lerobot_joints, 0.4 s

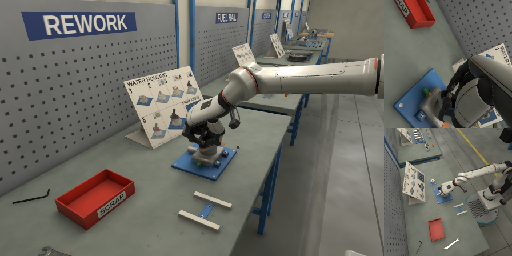R joints 6 3 97 -21 46 -31, 673 -90 982, 6 -35 -94, 98 19 0, 5, tips 24 49 155, 25 88 158, 9 61 106, -14 57 94, -30 55 85. Torso joints 327. Base. Camera 349 587 1396, 44 -79 -43, -88 -48 0
{"j1.pos": 5.7, "j2.pos": 3.3, "j3.pos": 96.7, "j4.pos": -20.7, "j5.pos": 45.6, "j6.pos": -30.6, "grip.pos": 3, "thumb_x.pos": 24.3, "thumb_y.pos": 48.9, "thumb_z.pos": 154.7, "index_x.pos": 24.6, "index_y.pos": 88.0, "index_z.pos": 158.3, "middle_x.pos": 9.0, "middle_y.pos": 61.4, "middle_z.pos": 105.7, "ring_x.pos": -13.9, "ring_y.pos": 57.1, "ring_z.pos": 94.2, "little_x.pos": -30.0, "little_y.pos": 55.0, "little_z.pos": 84.8, "t1.pos": 327.0, "forward.pos": 0.0, "left.pos": 0.0, "turn_left.pos": 0.0}

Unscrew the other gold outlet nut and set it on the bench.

{"j1.pos": 6.4, "j2.pos": 6.8, "j3.pos": 92.7, "j4.pos": -20.2, "j5.pos": 46.2, "j6.pos": -31.9, "grip.pos": 1, "thumb_x.pos": 24.4, "thumb_y.pos": 49.0, "thumb_z.pos": 154.3, "index_x.pos": 25.2, "index_y.pos": 82.4, "index_z.pos": 155.9, "middle_x.pos": 8.7, "middle_y.pos": 61.5, "middle_z.pos": 105.9, "ring_x.pos": -13.9, "ring_y.pos": 57.2, "ring_z.pos": 93.3, "little_x.pos": -29.6, "little_y.pos": 55.0, "little_z.pos": 84.8, "t1.pos": 327.0, "forward.pos": -0.3, "left.pos": 0.1, "turn_left.pos": 0.0}
